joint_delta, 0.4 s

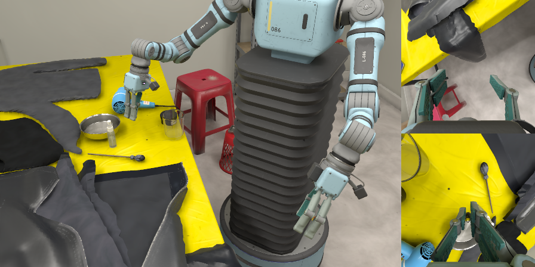R joints 15 44 102 39 -98 97, 411 -420 117, 28 -9 -96, 96 1 28, 9. L joints 40 14 67 29 -81 -79, 585 257 110, 46 -25 -85, -87 -32 -37, 90. Torso joints 341. Camera 1240 391 758, -71 -45 -54, -53 85 -1

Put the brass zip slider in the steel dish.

R566535290480586411492 L500500501499500501500
